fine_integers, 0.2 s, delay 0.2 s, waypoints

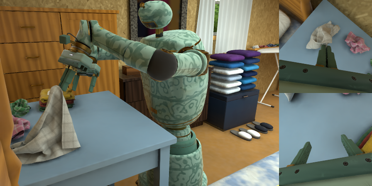R 523 -57 940, 43 38 -82, 65 -76 -1, 80. L 643 178 1023, 54 16 -83, 39 -92 8, 2. Base. Camera 748 876 1204, -47 -83 -30, -87 50 -1
52279,-5710,94044,-26367,-9689,-8177,8026,64294,17810,102304,-28987,-6194,-9112,185,0,0,0

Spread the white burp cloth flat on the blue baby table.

52293,-5703,94004,-26455,-9641,-8202,8026,61699,17455,107150,-28507,-3114,-11088,0,-1,-14,0
